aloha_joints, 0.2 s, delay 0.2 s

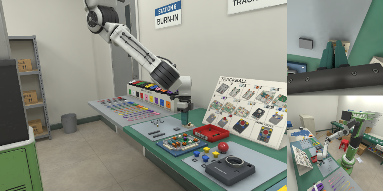R joints 66 53 -117 105 47 -79 119, 745 -51 26, 0 0 -100, 92 40 0, 9. Torso joints 577. Base. Camera 15 -918 440, 47 86 -22, 87 -49 -5
[1.148, 0.927, -2.036, 1.833, 0.813, -1.378, 2.076, 0.09, 0.577, 0.000, 0.000, 0.000]

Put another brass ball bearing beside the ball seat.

[1.144, 0.913, -2.045, 1.801, 0.801, -1.355, 2.060, 0.00, 0.577, 0.000, 0.000, 0.000]
